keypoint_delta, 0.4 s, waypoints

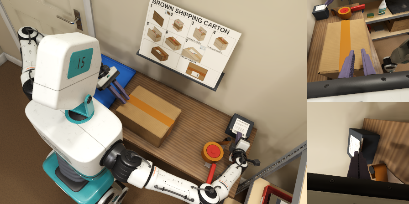R 573 1202 575, 33 46 83, -22 89 -41, 0. L -44 1092 695, 64 64 -41, -54 0 -84, 20. Base. Camera 1293, 8 84 53, 100 -9 0

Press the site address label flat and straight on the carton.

R498491497499506496501498500 L501500501500500499500500499 B500500500
